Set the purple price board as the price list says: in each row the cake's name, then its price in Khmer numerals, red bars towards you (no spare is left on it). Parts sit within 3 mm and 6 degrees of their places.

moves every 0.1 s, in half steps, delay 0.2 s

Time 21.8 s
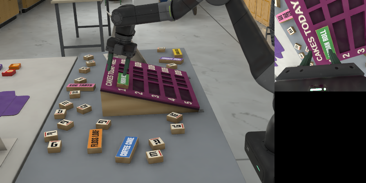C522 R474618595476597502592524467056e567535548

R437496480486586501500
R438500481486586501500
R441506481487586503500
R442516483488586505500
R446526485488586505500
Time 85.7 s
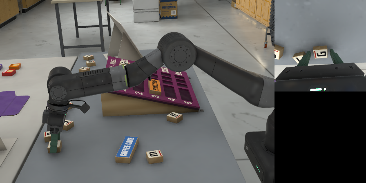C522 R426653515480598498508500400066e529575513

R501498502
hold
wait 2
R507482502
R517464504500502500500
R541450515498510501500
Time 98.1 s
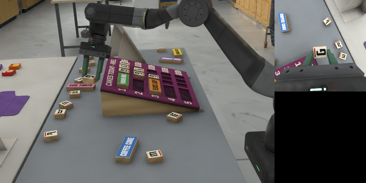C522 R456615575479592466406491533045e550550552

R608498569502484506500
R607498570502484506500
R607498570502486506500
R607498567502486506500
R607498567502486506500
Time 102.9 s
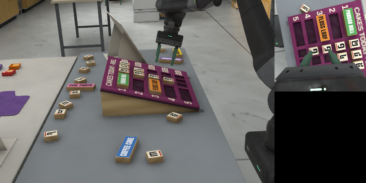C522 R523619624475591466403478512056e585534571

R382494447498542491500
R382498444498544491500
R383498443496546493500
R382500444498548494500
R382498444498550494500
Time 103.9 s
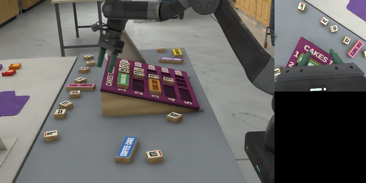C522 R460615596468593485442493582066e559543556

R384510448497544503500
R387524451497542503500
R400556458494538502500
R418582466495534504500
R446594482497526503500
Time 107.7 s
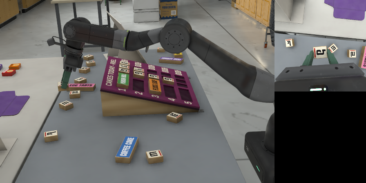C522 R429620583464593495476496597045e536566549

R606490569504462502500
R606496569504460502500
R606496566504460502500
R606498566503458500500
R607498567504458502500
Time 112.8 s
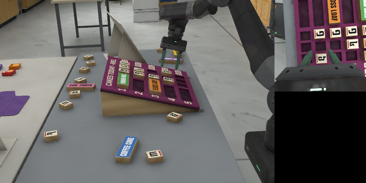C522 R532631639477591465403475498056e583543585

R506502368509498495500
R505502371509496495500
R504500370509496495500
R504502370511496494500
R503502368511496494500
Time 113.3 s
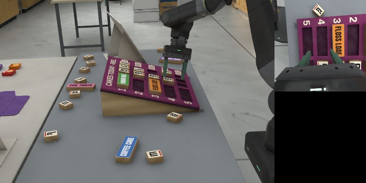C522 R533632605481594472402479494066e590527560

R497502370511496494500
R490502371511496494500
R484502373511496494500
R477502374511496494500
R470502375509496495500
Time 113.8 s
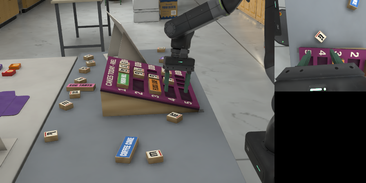C522 R533633570488598482402485488066e599520539

R462502376509496495500
R459502378508498494500
R459502378508498494500
R459504378508496494500
R458504377506496495500
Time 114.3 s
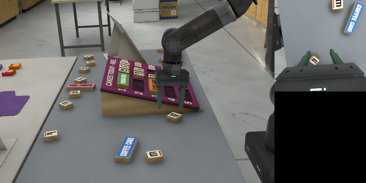C522 R524634537494599491402492484066e600519528

R456504378507498496500
R456506378507498496500
R457514382505498496500
R465528407503498497500
R476536437
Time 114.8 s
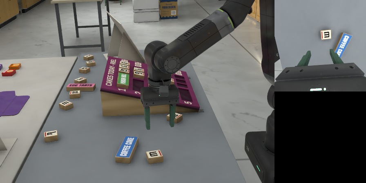C522 R513635504498600499402498481066e590522516

R487534469499500498500
R498526491
R501514502
hold
R501500502
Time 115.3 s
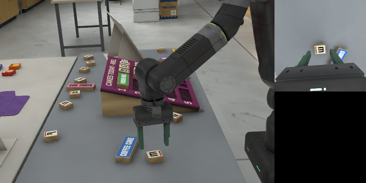C522 R509643492500600500402500481066e581528507

hold
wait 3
R501498504
hold
hold
hold
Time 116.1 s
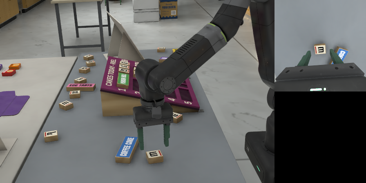C522 R509644493500600500402500481066e580528507

R501514504
R501530507
R501540507
R503536503
R501526502
R501514502
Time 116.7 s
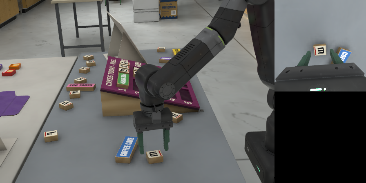C522 R509650494500600500402500481066e576530506

R503506500
hold
hold
R501498502501498502468
hold
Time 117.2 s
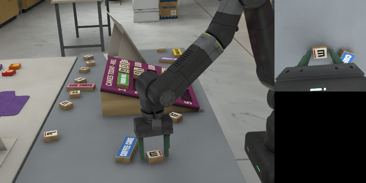C522 R509653494500600500402500481066e575531505

R501498502500500500500
hold
hold
hold
hold
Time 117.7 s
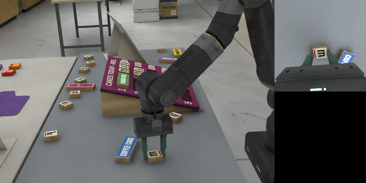C522 R509653494500600500402500480045e575531505

hold
R503482500
R506466508
R521454532500502503500
R537454560
R551462587500502503500
R560474604501504504500
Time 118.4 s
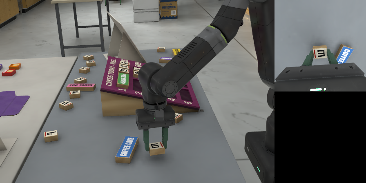C522 R511646498499600500402499481045e580528508

R566480612501506507500
R567484613501504507500
R566486614501504507500
R566486614501506507500
R561486615501506507500
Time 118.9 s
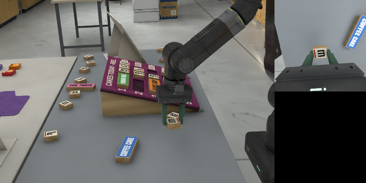C522 R527640526493600499401493484045e597520521

R555486618501506507500
R548486621501506507500
R540486625502506509500
R530486628504508507500
R521486630502508506500
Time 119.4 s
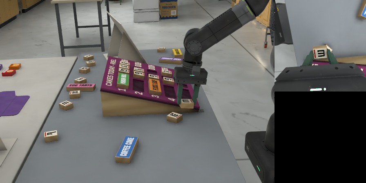C522 R542637558486599499402486490045e612517529

R516488629501506507500
R513488632501504507500
R511486633501506507500
R511488633499506506500
R510492632501504504500
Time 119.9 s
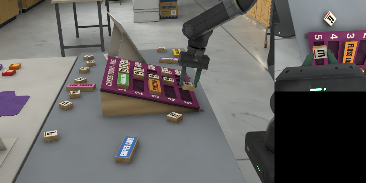C522 R546633592478598500402478495045e609518537

R508500626501504504500
R503516598501502504500
R497530565
R491532530501502502500
R494526508
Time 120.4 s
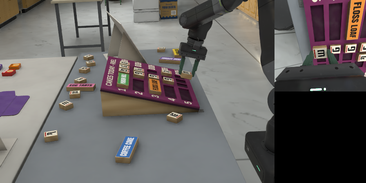C522 R548634623474597499403474498045e600523555

R496512498
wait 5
R500500497
hold
R500498497
R500498497
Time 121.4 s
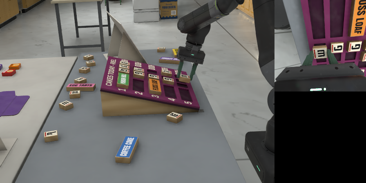C522 R547639625474596500404474499045e596525560

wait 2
R499508498
R496516498502498499500
R496520498
R496518498
R496516498
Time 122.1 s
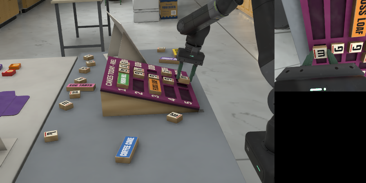C522 R546641625474597500403474498045e595526561

R496514498
R497510497
R500506497
R500502497
hold
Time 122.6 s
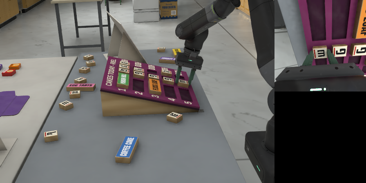C522 R545645625474597500403474498045e593527563

hold
R500498497500500500511
hold
hold
hold
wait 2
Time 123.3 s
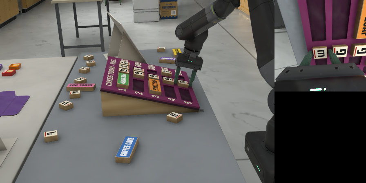C522 R545646625474597500403474498056e593527563

R504486499
R513470500
R531452506501500494500
R551444515500500487500
R576448526501500479500
R595458533500500472500
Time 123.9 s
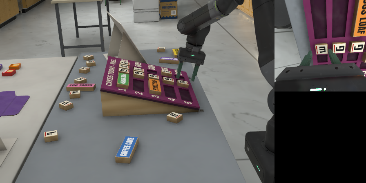C522 R549638626477597501403477498056e596526560

R593468535498500473500
R579476530498500478500
R556484521500500487500
R534490513501500492500
R515496506
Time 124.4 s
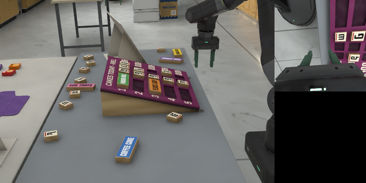C522 R571629635497600500400497498056e602524560

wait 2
R500498497
E502500
E518504
E546509
E581516
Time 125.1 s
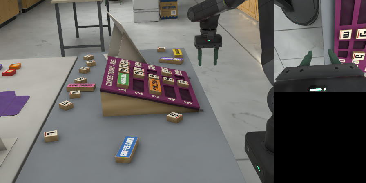C522 R574628636500600500400500498056e603524561

E610522
E626525
E625525
E608522
E576516
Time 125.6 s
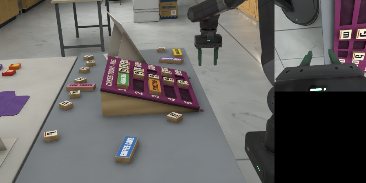C522 R574628636500600500400500498056e603524561

hold
hold
hold
hold
hold
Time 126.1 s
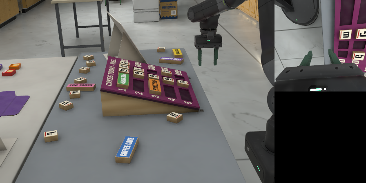C522 R574628636500600500400500498056e603524561

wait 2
B500498500
B501493500
B502485500
B503477500
B505469500
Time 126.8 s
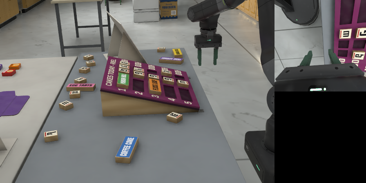C522 R574628638500600500400500498056e603524562

B506462500
B506455499
B507449499
B508444500
B509439500
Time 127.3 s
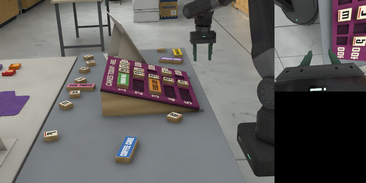C522 R571628657500600500400500499056e600524579

B509435499
B510432499
B510430500
B510429500
B510429499
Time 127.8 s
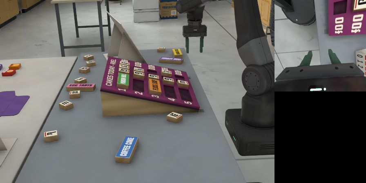C522 R566628692500600500400500499056e595524612

B510429499
B510430500
B510433500
B510437499
B509441499
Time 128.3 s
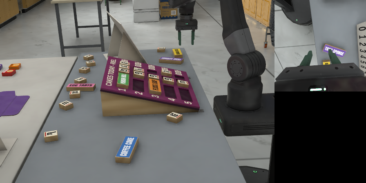C522 R560628730500600500400500499056e590524650

B508445500
B507450500
B506457500
B505464500
B504471500
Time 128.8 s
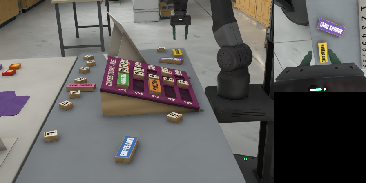C522 R556628759500600500400500499056e585524681

B503479500
B502487500
hold
hold
hold
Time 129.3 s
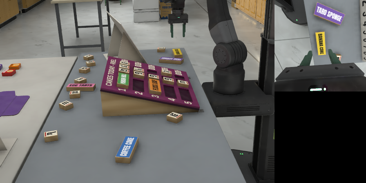C522 R554628771500600500400500499056e583524695

R500514500500500500510 B500500500
R498532502
R494552501
R494562501500498500500
R496554499
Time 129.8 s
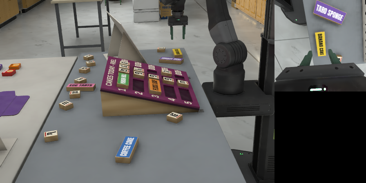C522 R554633772500600500400500499056e582525697

R498534500
R498514498
hold
hold
hold
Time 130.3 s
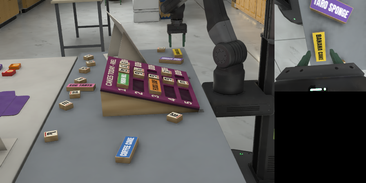C522 R553643772500600500400500498066e578528703

R502516496
R502534496
R501542496
R500536498502500500500
R500526498
R500514498
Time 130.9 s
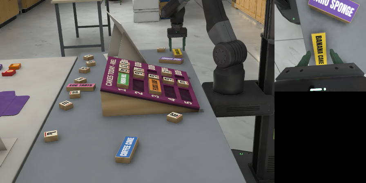C522 R553650772500600500400500498066e576530706

R500506498
hold
hold
R500498498500500500468
hold
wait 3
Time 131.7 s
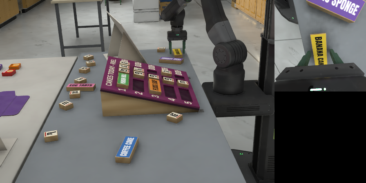C522 R553653771500600500400500498066e575531707

hold
hold
hold
R500484498
R499466492
R490452464
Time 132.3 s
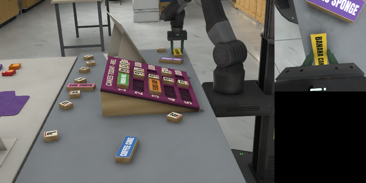C522 R553653771500600500400500498045e575531707

R480448433500500502500
R472456402
R466468385499500504500
R461476376499500506500
R461478376499500506500
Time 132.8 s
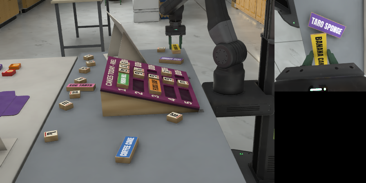C522 R548642756499600501400499498045e579524694

R464480374499500506500
R462480374499500506500
R462478374499500506500
R462480374497500506500
R462480374497500508500
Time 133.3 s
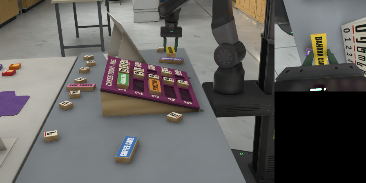C522 R538636723494600501400494498045e589518672

R462480374497500508500
R462480374499500508500
R460480374499500508500
R460480374497500508500
R462480374497500508500
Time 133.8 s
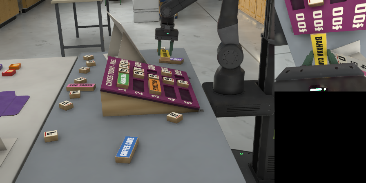C522 R528631686487599502401487499045e605516662

R462480374
R460480374497500506500
R458480374497500508500
R460480374497500508500
R460480374499498506500
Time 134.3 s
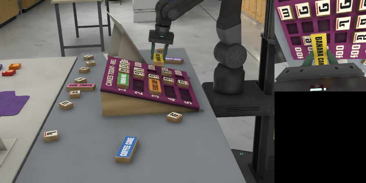C522 R518625653482598501402482499045e604516662

R460480374499498506500
R460480374497500506500
R460482374497500506500
R460486374
R459494380499500504500
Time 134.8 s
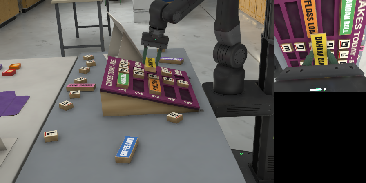C522 R509621623477597501403477499045e596517656

R464512407
R469526440
R480530471498500502500
R489524491
R498512502
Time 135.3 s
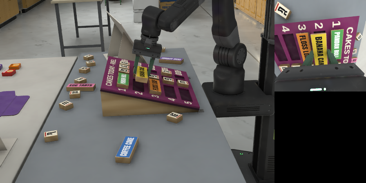C522 R500623598475597501403475499045e583520642

hold
hold
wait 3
R501500504
hold
R499498504
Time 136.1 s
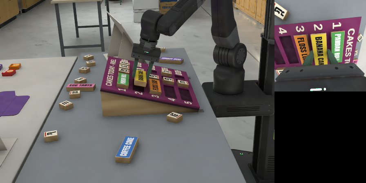C522 R499626598475597500403475499045e581521639

hold
hold
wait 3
R500508502500500502500
R498518500
R496520499
